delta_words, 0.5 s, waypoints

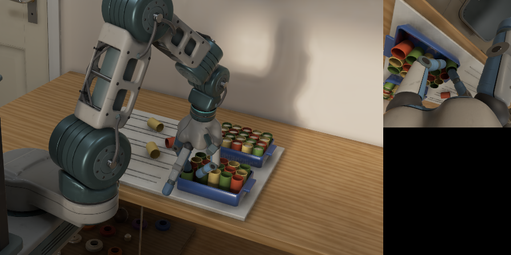R 66 687 1169, -3 99 16, -86 -11 49, 15, tips 0 -17 157, 123 0 139, 0 17 157, -123 0 139. Base. Camera 764, 4 44 90, 100 -9 0

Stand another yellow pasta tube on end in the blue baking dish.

R left 26 up 24 away 45 tipnear 8 cw 9 tipright 8 open 17t500492500i500500500m500509500r500500499 B500500500
